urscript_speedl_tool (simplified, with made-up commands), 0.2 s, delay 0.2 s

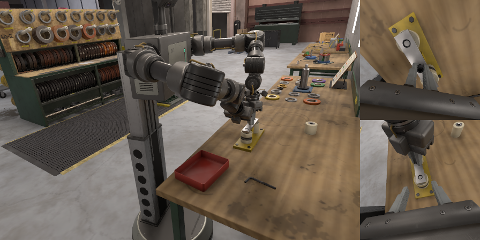R 263 434 943, 39 71 59, 83 0 -55, 56. L 331 487 1048, 0 100 0, 28 0 -96, 15. Base. Camera 592, -3 40 92, 100 7 0

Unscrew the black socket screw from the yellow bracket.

right: speedl(in_tool([0.000, 0.000, 0.000, 0.00, 0.00, 0.00]), a=5)
right: rq_move(125)
left: speedl(in_tool([0.000, 0.000, 0.000, 0.00, 0.04, -1.94]), a=5)
left: rq_move(255)
set_base([0.000, 0.000, 0.00])
